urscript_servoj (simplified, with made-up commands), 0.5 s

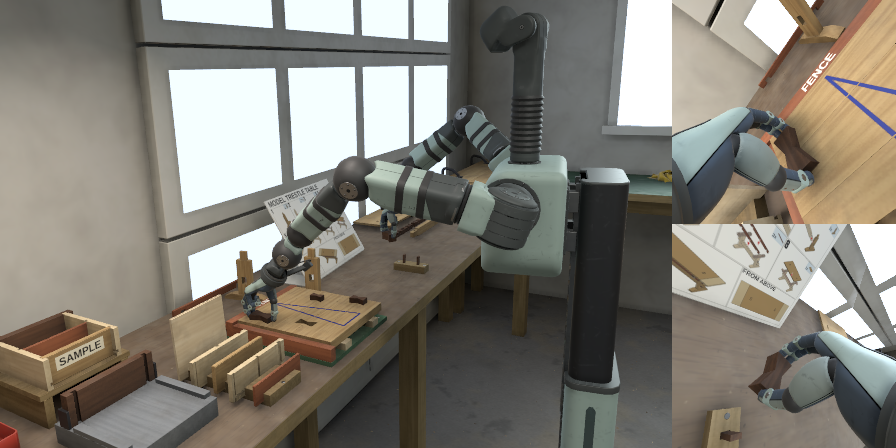R joints 136 47 3 94 35 11 -6, 508 -515 114, 0 0 -100, 68 -73 0, 44, tips 13 12 104, 21 69 105, 6 69 105, -9 36 47. L joints 109 5 23 71 15 -1 -21, 658 121 64, 0 2 -100, -98 18 0, 57, tips 13 -5 104, 21 -75 105, 5 -74 105, -9 -36 46. Torso joints 799. Base. Camera -15 1293 642, 36 -90 -25, -93 -36 -4
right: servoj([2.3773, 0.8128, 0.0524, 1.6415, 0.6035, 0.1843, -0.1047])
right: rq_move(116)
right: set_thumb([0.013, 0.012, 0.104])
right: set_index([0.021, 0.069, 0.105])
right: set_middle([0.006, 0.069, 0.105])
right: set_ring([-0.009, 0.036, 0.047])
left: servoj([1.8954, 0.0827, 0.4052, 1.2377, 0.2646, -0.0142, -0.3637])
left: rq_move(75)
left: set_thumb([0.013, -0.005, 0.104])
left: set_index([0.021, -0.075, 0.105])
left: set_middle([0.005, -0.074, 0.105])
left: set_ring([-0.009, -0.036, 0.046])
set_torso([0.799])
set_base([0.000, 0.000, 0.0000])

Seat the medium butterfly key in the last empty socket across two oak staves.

right: servoj([2.4633, 0.7010, 0.1525, 1.8703, 0.6007, 0.2253, -0.1587])
right: rq_move(163)
right: set_thumb([0.016, 0.044, 0.095])
right: set_index([0.019, 0.051, 0.102])
right: set_middle([0.005, 0.054, 0.101])
right: set_ring([-0.009, 0.036, 0.046])
left: servoj([2.0602, 0.1113, 0.4247, 1.3335, 0.2963, -0.0806, -0.3459])
left: rq_move(54)
left: set_thumb([0.013, -0.002, 0.104])
left: set_index([0.020, -0.078, 0.106])
left: set_middle([0.006, -0.077, 0.105])
left: set_ring([-0.008, -0.034, 0.054])
set_base([0.000, 0.000, 0.0001])
